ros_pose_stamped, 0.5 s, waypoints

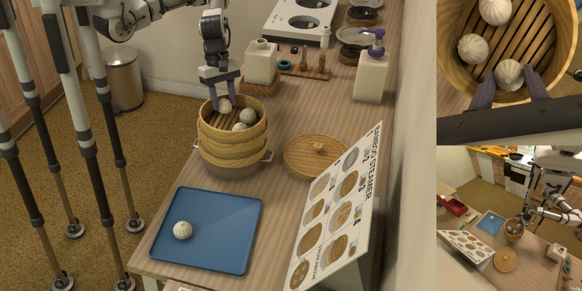R 566 -218 179, 12 -27 -96, -91 -41 0, 44. Base. Camera 537 -1369 972, 0 77 -64, 100 -3 -3
pose: {position: {x: 0.5665, y: -0.2184, z: 0.1786}, orientation: {x: 0.830, y: -0.538, z: 0.122, w: 0.081}}
gripper: {position: 0.0437}
base: {forward: 0.0000, left: 0.0000, turn_left: 0.000}

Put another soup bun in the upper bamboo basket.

pose: {position: {x: 0.5658, y: -0.2186, z: 0.1595}, orientation: {x: 0.830, y: -0.538, z: 0.123, w: 0.081}}
gripper: {position: 0.0428}
base: {forward: -0.0001, left: -0.0001, turn_left: 0.000}
